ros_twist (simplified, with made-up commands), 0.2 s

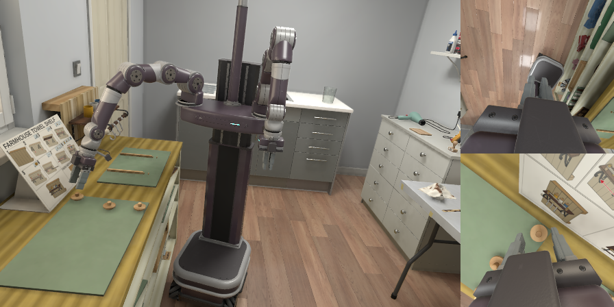R 546 -471 80, 33 -19 -93, -50 -87 0, 56. L 329 260 221, 0 0 -100, 26 -97 0, 13. Base. Camera 1558 368 739, -91 -20 -37, -25 96 10

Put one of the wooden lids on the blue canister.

right_twist: {linear: {x: -0.005, y: 0.003, z: -0.061}, angular: {x: 0.00, y: 0.00, z: 0.00}}
right_gripper: {position: 0.053}
left_twist: {linear: {x: 0.000, y: 0.000, z: 0.000}, angular: {x: 0.00, y: 0.00, z: 0.00}}
left_gripper: {position: 0.013}
cmd_vel: {linear: {x: 0.000, y: 0.000}, angular: {z: 0.00}}
